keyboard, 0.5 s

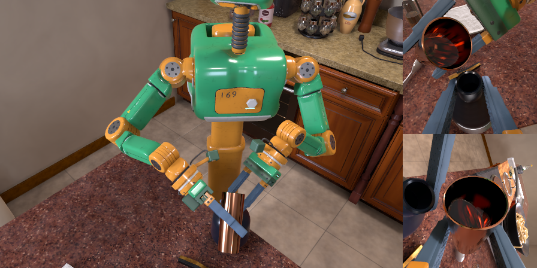R 78 611 380, 72 49 -50, 9 -77 -63, 48. L 70 634 456, -63 60 -49, -61 1 80, 37. Camera 1695, 0 66 75, 100 0 0

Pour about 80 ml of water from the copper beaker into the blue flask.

R> f1 x10 L> x10
